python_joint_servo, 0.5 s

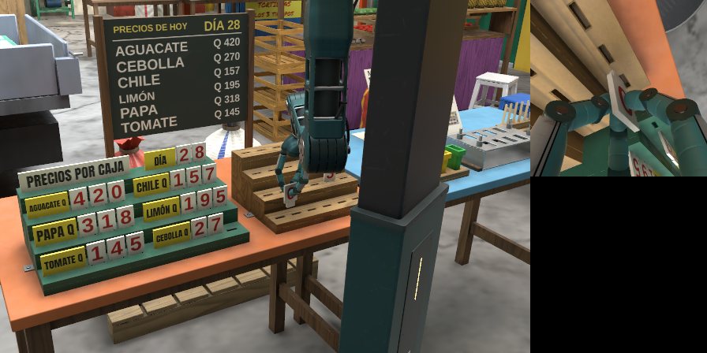R joints 48 -15 118 -11 -76 -141, 252 -167 105, 10 23 -97, -12 97 22, 5, tips 0 -10 152, 13 8 152, -6 4 152. Torso joints 827. Base. Camera -473 965 709, 53 -75 -39, -81 -59 2
arm.servo_j([0.829, -0.267, 2.051, -0.190, -1.333, -2.463])
arm.gripper.move(0.005)
arm.move_thumb(0.000, -0.010, 0.152)
arm.move_index(0.013, 0.008, 0.152)
arm.move_middle(-0.006, 0.004, 0.152)
torso.move(0.827)
base.move(0.000, 0.000, 0.000)

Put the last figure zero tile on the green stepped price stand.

arm.servo_j([0.242, -0.274, 2.087, -0.399, -1.576, -1.937])
arm.gripper.move(0.003)
arm.move_thumb(0.000, 0.006, 0.143)
arm.move_index(-0.008, -0.005, 0.139)
arm.move_middle(0.012, -0.008, 0.138)
